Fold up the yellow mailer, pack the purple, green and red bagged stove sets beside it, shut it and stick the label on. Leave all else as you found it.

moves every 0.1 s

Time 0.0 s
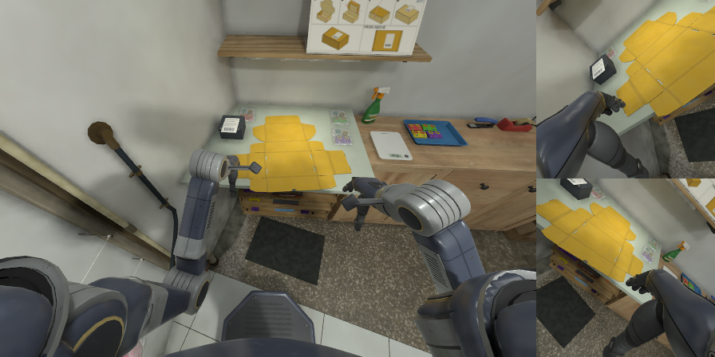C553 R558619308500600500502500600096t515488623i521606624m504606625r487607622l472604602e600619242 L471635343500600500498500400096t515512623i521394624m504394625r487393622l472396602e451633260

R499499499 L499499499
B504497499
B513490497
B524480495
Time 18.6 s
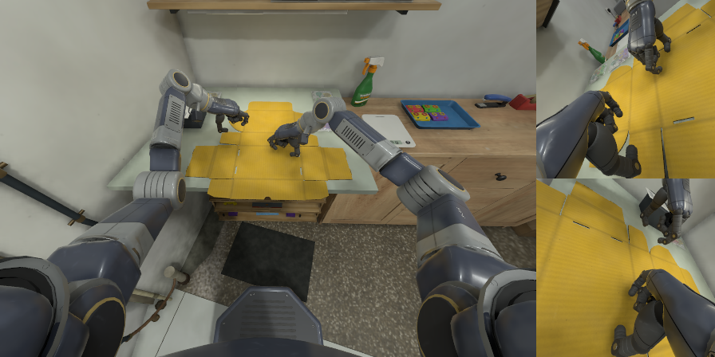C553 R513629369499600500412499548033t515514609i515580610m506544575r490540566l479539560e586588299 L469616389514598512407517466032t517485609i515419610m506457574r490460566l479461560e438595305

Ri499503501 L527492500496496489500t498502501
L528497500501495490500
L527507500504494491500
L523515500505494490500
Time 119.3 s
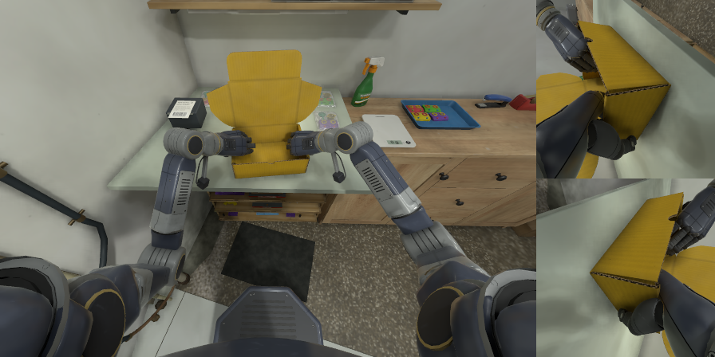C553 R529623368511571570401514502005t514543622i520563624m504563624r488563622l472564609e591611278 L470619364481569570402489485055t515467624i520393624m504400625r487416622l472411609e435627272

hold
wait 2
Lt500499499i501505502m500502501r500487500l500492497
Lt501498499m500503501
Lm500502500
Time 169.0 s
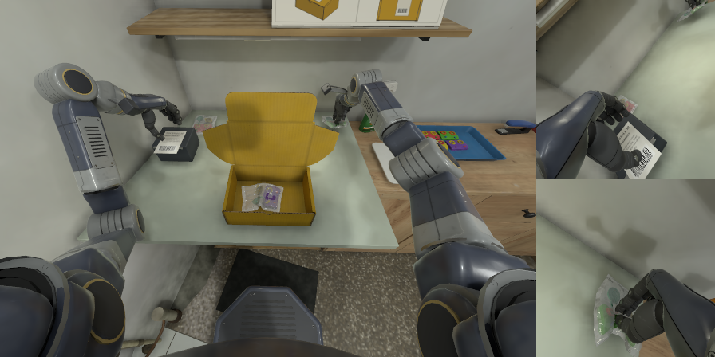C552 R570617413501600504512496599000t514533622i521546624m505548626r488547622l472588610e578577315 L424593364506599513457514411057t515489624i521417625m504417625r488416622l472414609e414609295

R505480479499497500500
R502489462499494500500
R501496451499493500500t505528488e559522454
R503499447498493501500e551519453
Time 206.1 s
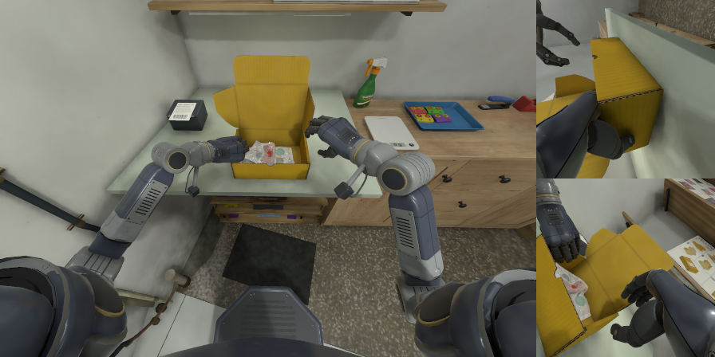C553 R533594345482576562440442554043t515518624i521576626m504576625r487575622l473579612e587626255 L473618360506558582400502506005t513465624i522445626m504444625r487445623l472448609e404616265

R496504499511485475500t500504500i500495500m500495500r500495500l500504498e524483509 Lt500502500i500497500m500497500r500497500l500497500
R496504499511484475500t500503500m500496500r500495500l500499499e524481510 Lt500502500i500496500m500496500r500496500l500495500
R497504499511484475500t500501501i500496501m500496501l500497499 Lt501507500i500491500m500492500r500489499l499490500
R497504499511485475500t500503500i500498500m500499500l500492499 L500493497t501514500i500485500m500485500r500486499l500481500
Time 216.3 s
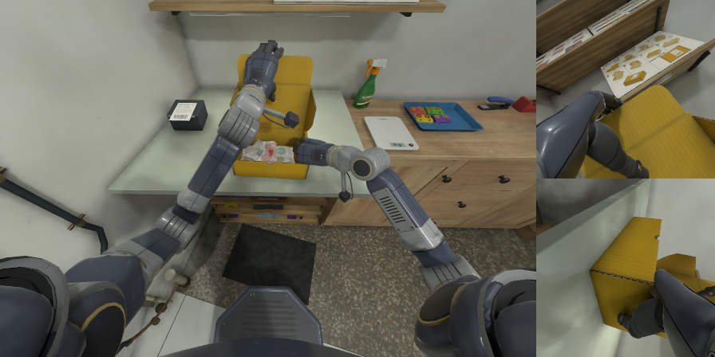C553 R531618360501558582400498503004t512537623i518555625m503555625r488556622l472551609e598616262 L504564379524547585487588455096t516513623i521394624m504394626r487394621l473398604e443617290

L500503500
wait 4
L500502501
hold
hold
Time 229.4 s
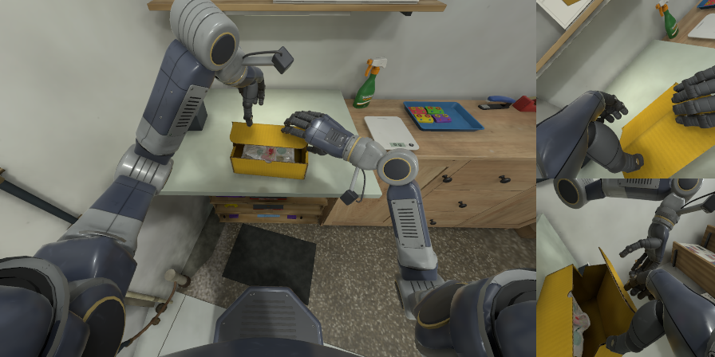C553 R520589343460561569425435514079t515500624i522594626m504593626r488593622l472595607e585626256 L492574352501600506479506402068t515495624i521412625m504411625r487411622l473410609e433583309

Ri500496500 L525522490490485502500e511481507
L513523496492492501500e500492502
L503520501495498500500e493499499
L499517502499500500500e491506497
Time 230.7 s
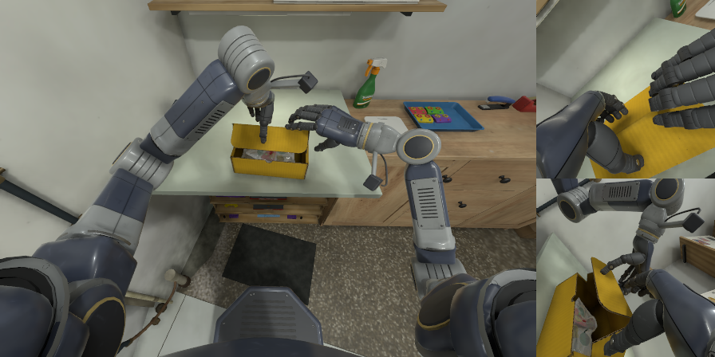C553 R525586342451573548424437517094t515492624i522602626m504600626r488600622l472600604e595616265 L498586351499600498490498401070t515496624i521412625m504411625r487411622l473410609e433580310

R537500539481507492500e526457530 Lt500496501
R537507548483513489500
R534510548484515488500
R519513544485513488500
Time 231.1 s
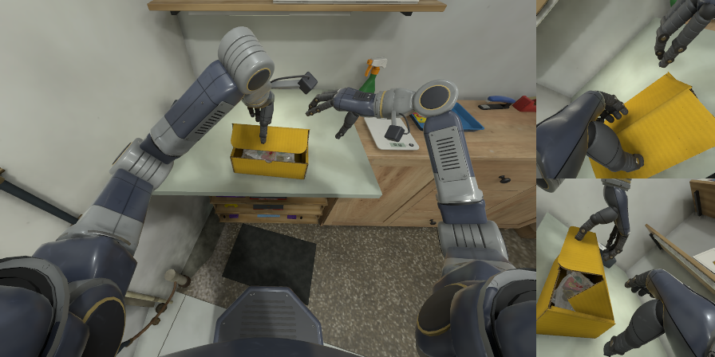C553 R542588361468590531421457544094t515492624i522602626m504601626r488601622l472601604e603599278 L498587351499600498490498401069t515495625i521412625m504411625r487411622l473410609e433580310

R500517537487511490500
R478523530489508492500e486479528
R464527523490506493500 L499500499501500499500t501496500
R464529516492505495500 L501502499502500499500
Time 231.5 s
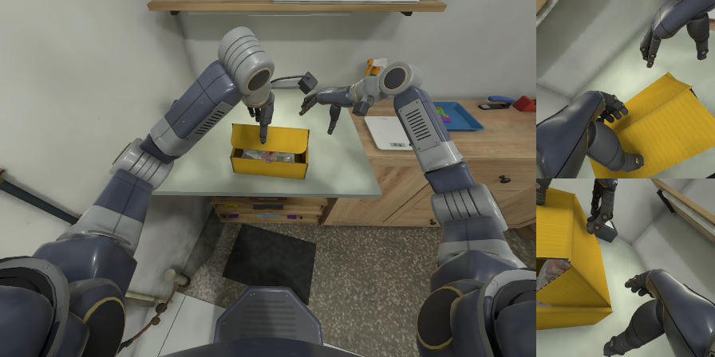C553 R536598374483597516423477560095t515492624i522602626m504601626r488601622l472601604e598588291 L498587351500600498490498401069t515495625i521412625m504411625r487411622l473410609e433580310

R472530511494504496500 L502505499503500499500
R485532504 L504506498503501500500
R494530497 L504505498503501500500t501499499
R499522492 L504505499503500500500
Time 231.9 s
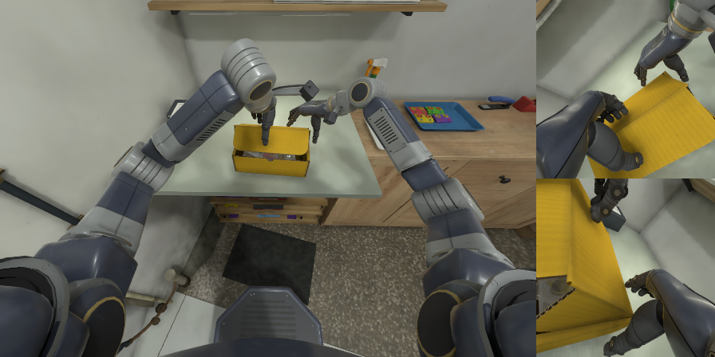C553 R529611376487599511425483564095t515492624i521602625m504601626r488601622l472601604e593592293 L499589351500600502489502401067t515493624i521412625m504411625r487411622l473410609e433582309

R499513491 L503505499503500499500t501500500
R498509492i501496501 L502504499
Ri502492502
Ri503490503
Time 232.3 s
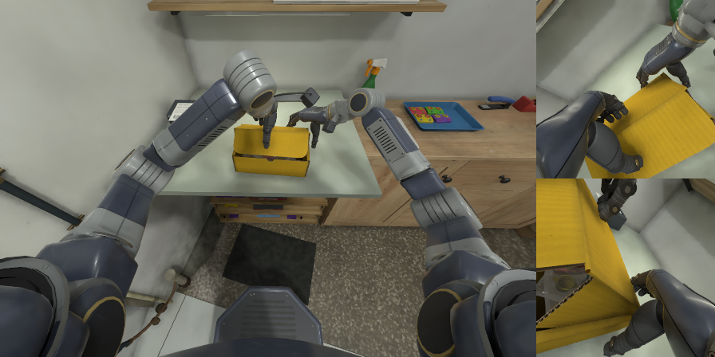C553 R529614375486598513426481565096t515492624i518607623m504601626r488601622l472601604e593595291 L500591351501600504489504401070t514496624i521412625m504411625r487411622l473410609e432584309

Ri503490503 Lt503497500
Ri504489503
R498504497i504488503 L501501500503499500500t503496501
Ri504488503 L502505501506497500500
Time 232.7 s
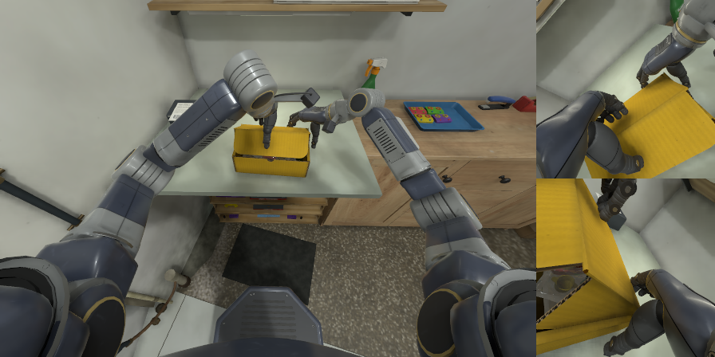C553 R529614375485598513426481565096t515492624i519604624m504601626r488601622l472601604e593595291 L500591351501600506489506401071t514497624i521412625m504411625r487411622l473410609e432584309

R499504498499497498500i504489503 L503508503506497500500t503495501
R499505499 L502508506504499499500t503494501
R499505499499497498500i504489503 L502507508
R500505498499497498500i504490503 L501507509t504492500
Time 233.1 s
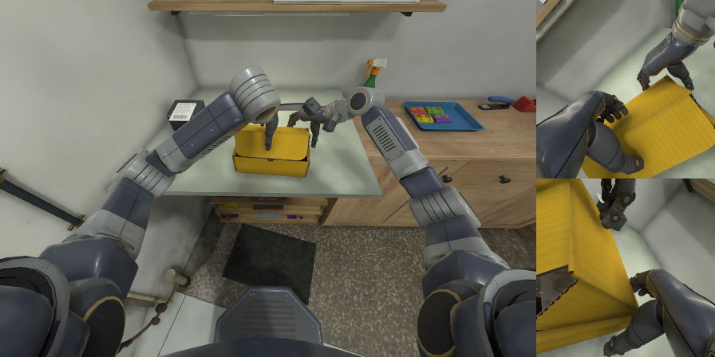C553 R529614376485598513425481563094t515492624i521602625m504601626r488601622l472601604e593595292 L501594353501599511491511401072t514499624i521412625m504411625r487411622l473410609e432586308

R500505498 L501508510
Ri503490503 L501508510499499500500t504490500
Ri503489503 L501506508t504490501
Ri502489503 L501503504500500500500
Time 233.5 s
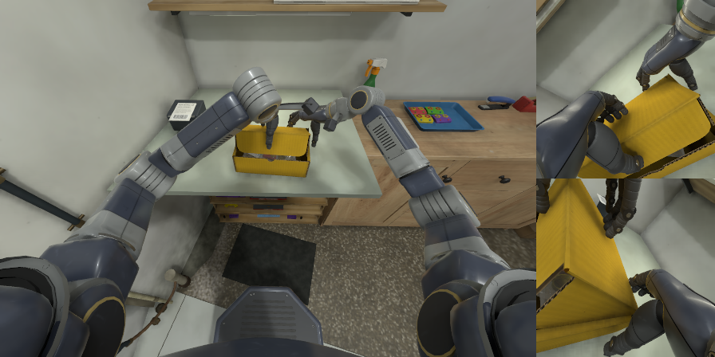C553 R529614377485598513425481563095t515492624i522602625m504601626r488601622l472601604e592594292 L501596357501600510492510401070t514497624i521412625m504411625r487411622l473410609e433587308

Lt504491501
Ri502488503 L500501500
hold
R500506496498498498500 Lt504492500
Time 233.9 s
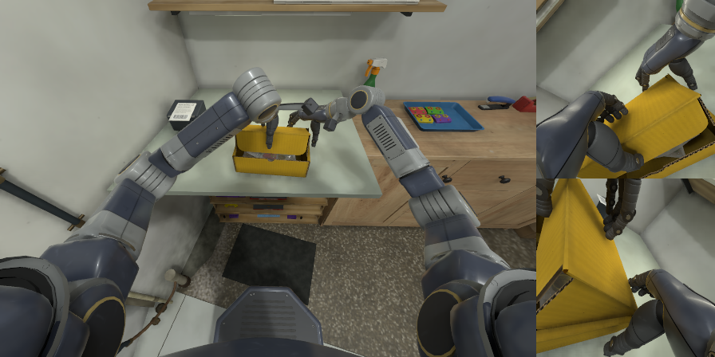C553 R529614377485598513425480563095t515492624i522602625m504601626r488601622l472601604e593594292 L501597357501600510491510401068t515495624i521412625m504411625r487411622l473410609e433587308

hold
Ri501487502
hold
hold
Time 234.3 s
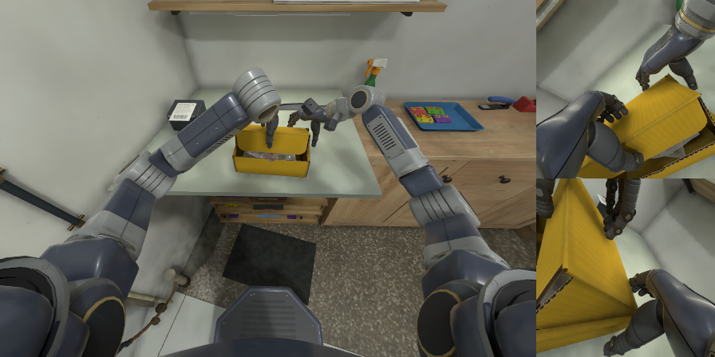C553 R529614376485598512424481563094t515492624i521600625m504601626r488601622l472601604e592594292 L501597357501600510491510401067t516494624i521412625m504411625r487411622l473410609e433587308

R500506497 L500505498506500499500t502494500
R500505498e500497502 L500510495512500499500
R500505498499499498500e501497502 L499512493514500499500t501495500e486516489
R500505498i502491502 L499511492514500499500t501496501e486515489
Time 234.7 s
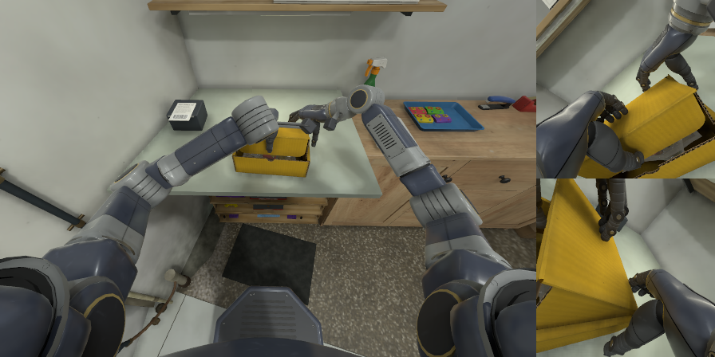C553 R529614377485598512425481563093t515492624i522599625m504601626r488601622l472601604e593593292 L501600356502597525491525404067t517493624i521411625m504411625r487411622l473410609e429592305

R500505499 L500507494509500499500t500497501
Ri501492502
Ri501493502 L500501500
Lt499497500
R500503497i501495501
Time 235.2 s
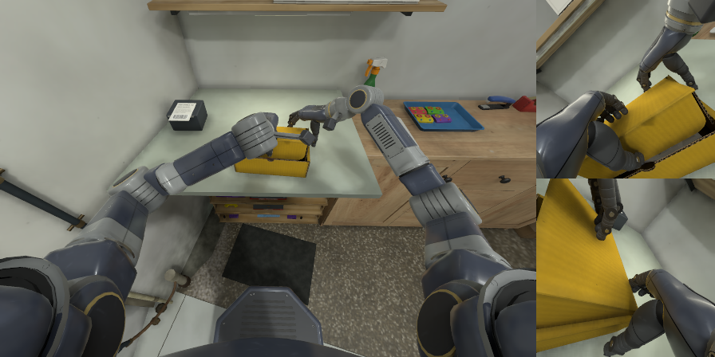C553 R529614377486598511424482563093t515492624i522598626m504601626r488601622l472601604e592593292 L501601355503595530491530405068t516494625i521411625m504411625r487411622l473410609e427594303

Lt499497500
Ri500496501 Lt499497500
hold
Ri501497501 L499500499499500500500t499501500i500497500m500497500r500496500l499496499
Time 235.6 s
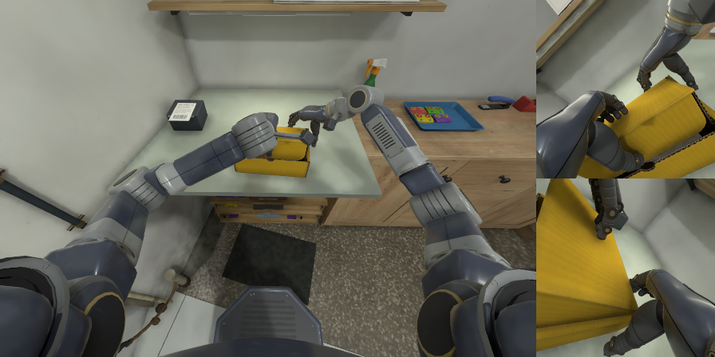C553 R529615377486598511424482563093t515492624i521599626m504601626r488601622l472601604e592593292 L501601355503595530491530405069t516495625i521411625m504411625r487411622l473409609e427594303

L497498496494500501500t499503500i500495501m500496501r500495500l499495498
Ri501497501 L496495493488500501500t499503500i500495501
L495494491484500502500t499502500i500498500m500498500
Ri500499500 L495494490483501502500l500498499
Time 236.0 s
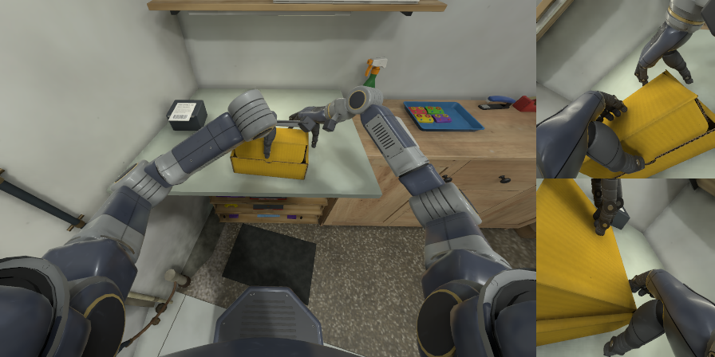C553 R529615376486599511424483562092t515492624i522597627m504601626r488601622l472601604e592593292 L500599351501599512491512401079t515499625i521405626m504405625r487406622l472407608e429591305

Ri500503499 L496500490489501501500i500502500m500501500
Ri499504499 L498509492i500502500
Ri499504499 L499513494m500503501
L499512496i500502500
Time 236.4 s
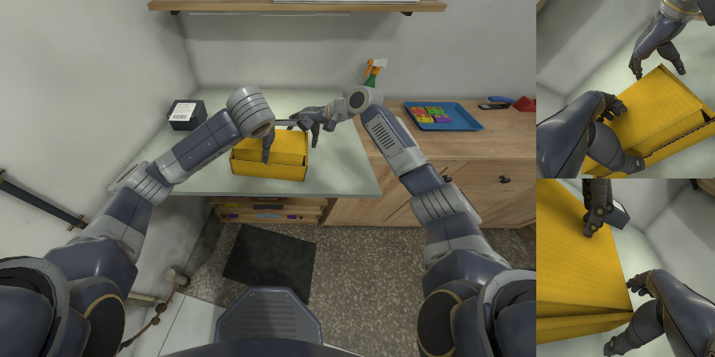C553 R529615376487599511424483562094t515492624i521601626m504601626r488601622l472601604e592593292 L499602348501600506490506401080t515500625i521406625m504404625r487406622l473408608e430592305

L499511497m500505500e497504497
L499510497
L499510497m500505500
L499509498
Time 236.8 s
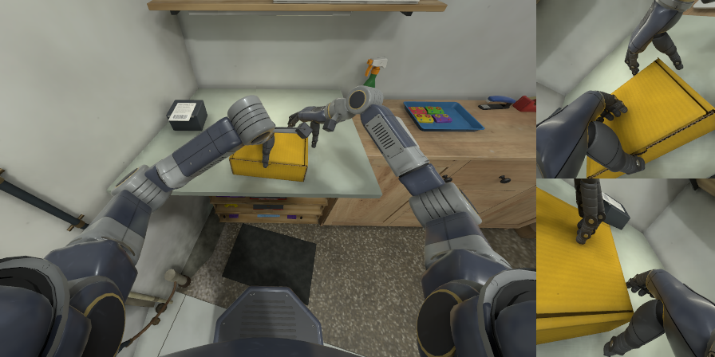C553 R529615376487599511424483562094t515492624i521601625m504601626r488601622l472601604e592593292 L499606348500600506490506401078t515500625i521407625m504406625r487406622l473408608e428594303

L500505499m500504500
L500502499
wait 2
L500501498499500500500m500503501
R500497500t500505500i500496500m500497500r500497500l500501500 L499498498t500497500i500504500m500507501r500503500l499505501
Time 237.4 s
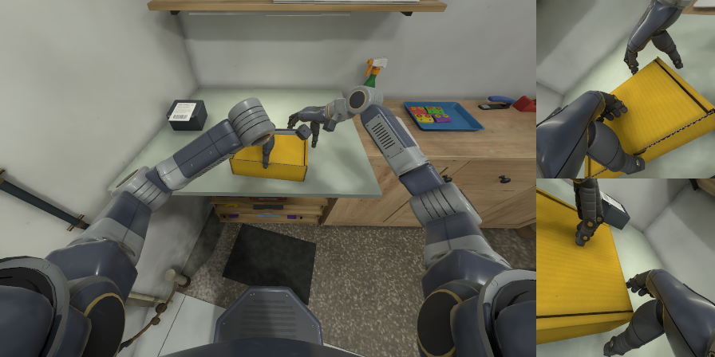C553 R529615376487599511424483562094t515492624i521601625m504601626r488601622l472601604e592593292 L499607348500600506490506401078t515500625i521407625m504407625r487406622l473408608e428594303

R500486504t500513500i500488500m500489500r500489500l500495503 L499482499t500489500i500512500m500513501r500511500l499513501
R501473509500501500500t500512500i500489500m500489500r500489500 L495466500501502499500i500512500m500512500r500511500
R500466506t500512500i500490500m500489500r500489500l500491504 L480469505507510496500t500490500i500511500m500512500r500511500l500507499e475495494
R501465501t500513500i500489500m500488500r500489500l500490503 L462483510514518493500t500491500i500511500r500512500e450516472
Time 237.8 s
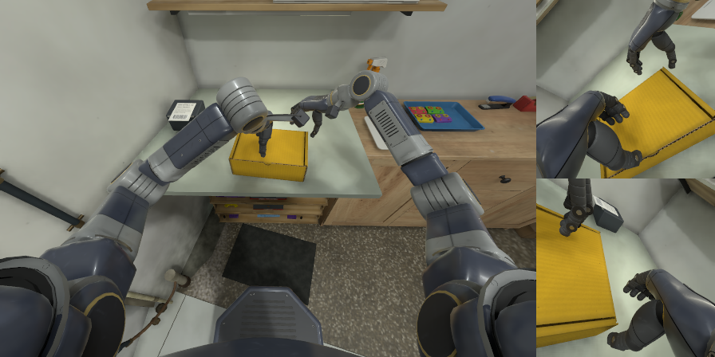C553 R529606379486598511424483563068t515506624i521588626m504589626r488589622l472595607e591587295 L495597349503600509484510402053t515489625i521420625m504421626r487418622l472421609e424591303

R506469496t500513500i500489500m500488500r500489500l500489502 L453490512517521492500t500490500i500505500m500506500r500510500l500504500e444530456
R514474492500499500500t500511500i500489500m500488500r500488500l500488501 L452490512517522491500t500492500i500505500m500504500l500504500
R524479489500498500500t500509500i500488500m500487500r500488500l500488500 L454490512517523491500t501493499i500505499m500505499l500504500
R530483488500498500500t500509500i500487500m500487500r500488500l500489500 L455491513517522492500t500498500i500502500m500502500
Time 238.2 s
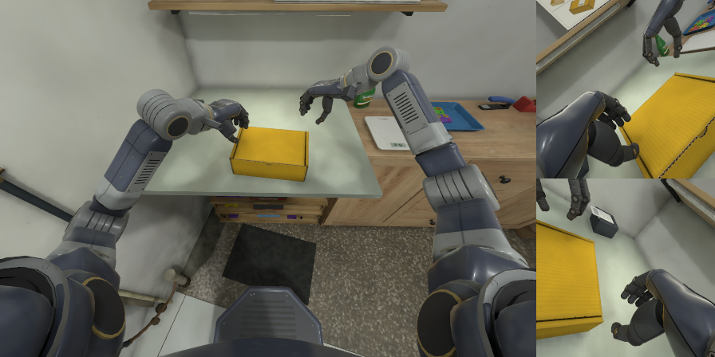C553 R536594377487599511423483562038t515521625i521573626m504573626r488574622l472579609e596582295 L477592355522593529456536418035t515478625i521429625m504429626r487428622l473426609e405604283

R531485488500498500500t500509500i500486500m500487500r500487500l500489500e515494490 L454491514517522492500t501491498i500504499m500503499l500501500
R528486489t500510500i500493500m500494500r500494500l500488500e514492491 L457491513516521492500t500501500i500499500m500499500
R517491492500499500500t500501499i500498499m500498499r500494499l500490500 L473494508511513495500t500502500
Rt500508497i500493498m500496498 L491498502
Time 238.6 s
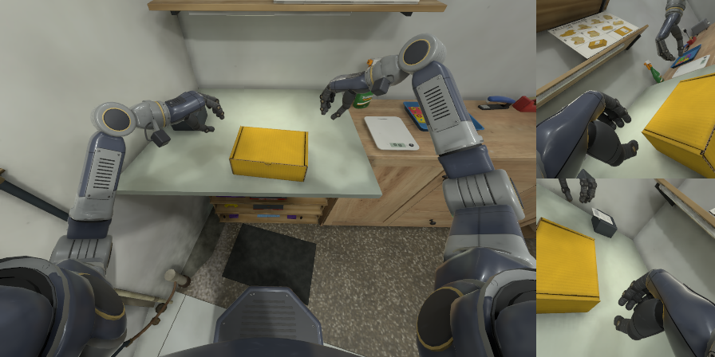C553 R547589373486598511422482560017t515531624i521562626m504562626r488562622l472564609e601580292 L460589361541582540442557442032t515476624i521430625m504429625r487428622l473426609e401610271

R501500499t500503500i500498500m500497500
Rt500501501
Rt500500502
Rt501508498i500495499m500497499
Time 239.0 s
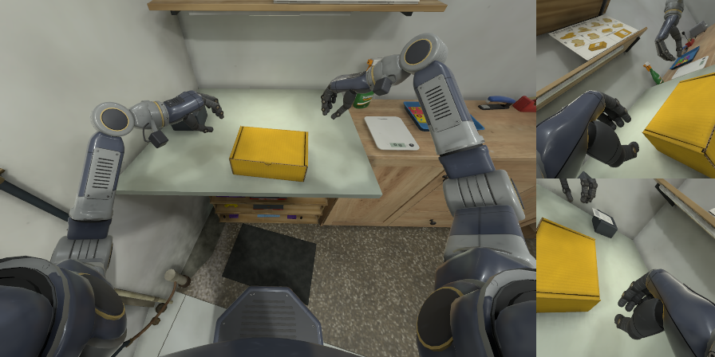C553 R547589373486598510422483560012t515533625i521559625m504559626r488560621l472562609e601580291 L460589361541582540441557443033t515477624i521429625m504429625r487428622l473426609e401610271

Rt500501500i501500500m500500499 L489503501504496498500
Ri500501500m500501500 L470509506511488494500
L457513509516483492500
L453515510517481492500
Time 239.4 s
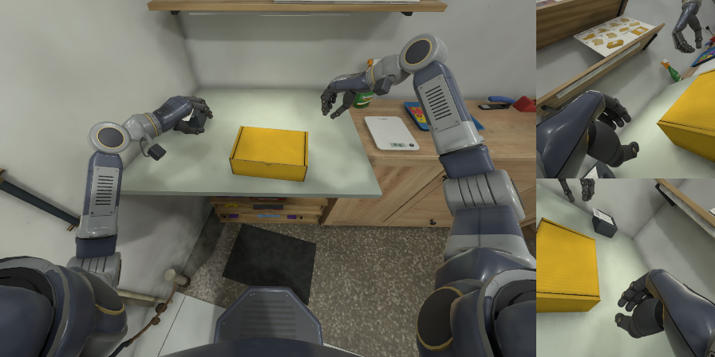C553 R547589373486598510422483560010t515534624i521559625m504559625r488560621l472562609e601580291 L449592364539572557454569444034t515477624i521429625m504429625r487428622l473426609e406620261

L454515510517481492500e531528469
L455515511518481492500e532523475
L455516512518481492500
L455516512518481492500
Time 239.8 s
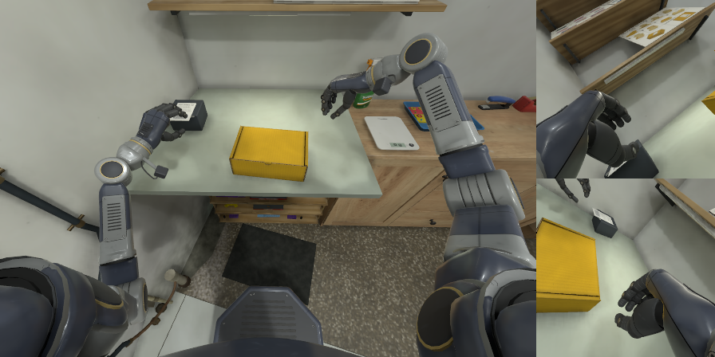C553 R547589373486598510422483560011t515534624i521559625m504560625r488560621l472562609e601580292 L428597370527549583479587455034t515477624i521429625m504429625r487428622l473426609e421630250

L463517513514484493500
L477520515508490496500
L490521516504495499500
L497521517502498500500
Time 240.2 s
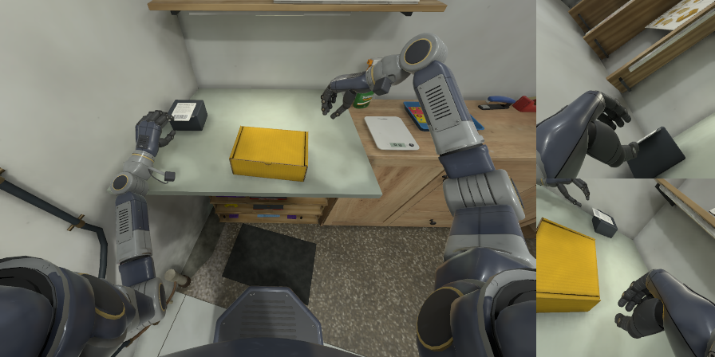C553 R547589373486598510422483560011t515534624i521559625m504560625r488560621l472562609e601580292 L417606377515535593492594466034t515477624i521429625m504429625r487428622l473426609e428632251

L500515514
L501506506
hold
hold
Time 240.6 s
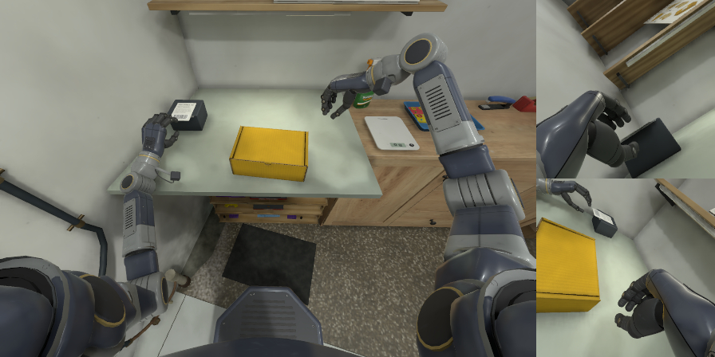C553 R547589373486598510422483560011t515534624i521559625m504560625r488560621l472562609e601580291 L417610381515534593492594467034t515477624i521429625m504429625r487428622l473426609e428632254

L500499499
L500499501t500497500i500503500m500504500r500505500l500504500
L500499507t500496500i500504500m500505500r500506500l500505500
L500499512t500496500m500505500r500506500l500505500
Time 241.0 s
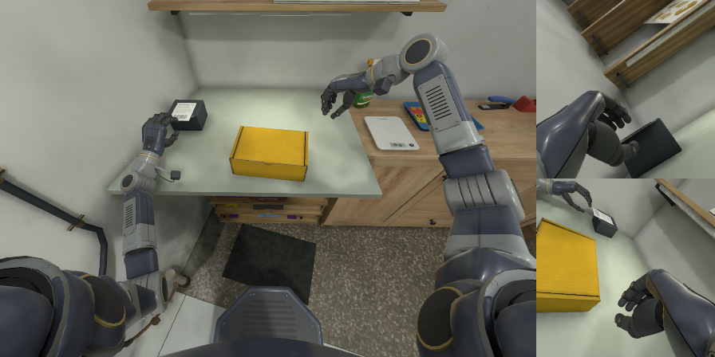C553 R547589373486598510422483560011t515534624i521559625m504560625r488560621l472562609e601580292 L416610383515534593492594467029t515475624i521431625m504432625r487432622l473430609e428631255

L500499515t500497500i500504500m500505500r500506500l500505500
L500499516t500497500i500504500m500505500r500506500l500505500
L499499516t500497500i500504500m500505500r500506500l500505500
L499499515t500496500i500504500m500505500r500506499l500505500
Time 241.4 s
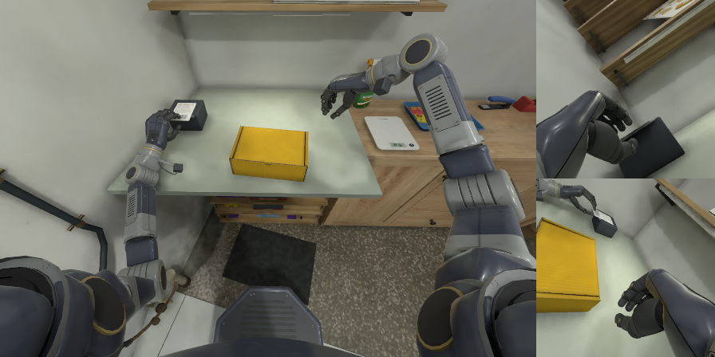C553 R547589373486598510422483560011t515534624i521559625m504560625r488560621l472562609e601580292 L416610390515534593492594467019t515471624i521436625m504438625r487439622l473436609e426629262

L500499509t500496500i500504500m500505500r500506499l500505500e495495509
Lt500496500i500504500m500505500r500506500l500506500
Lt500496500i500504500m500505500r500505500l500506500
Lt499496500i500504500m500505500r500504500l500506500
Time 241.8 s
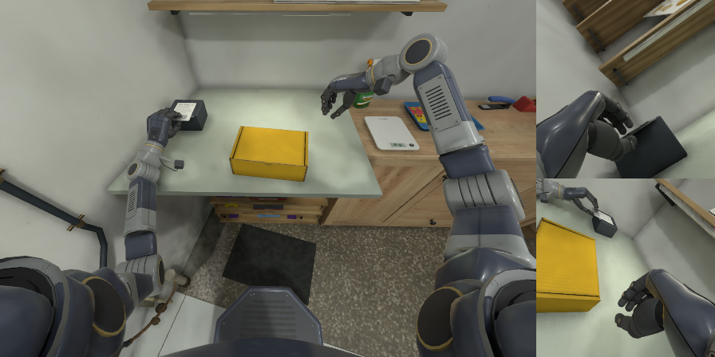C553 R547589373486598510422483560011t515534624i521559625m504560625r488560621l472562609e601580291 L416610392515534593492594467009t516467624i521441625m504445625r487447622l473443609e425628264

Lt499496500i500504500m500505500
Lt500496500i500504500
Lt500496500i500505500m500500499
Lt500495500i500505500m500500499
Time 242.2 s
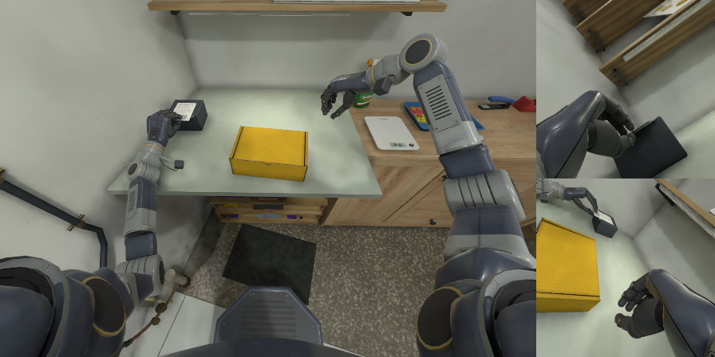C553 R547589373486598510422483560011t515534624i521559625m504560625r488560621l472562609e601580292 L416610392515534593492594467001t515462624i521446625m504447626r487449622l473447609e425628264

Lt500497499i500501499m500503499r500504500l500504500
Lt501493497i500503498m500505498
Lt501487495i499505497m501506498r501502499
Lr501503498
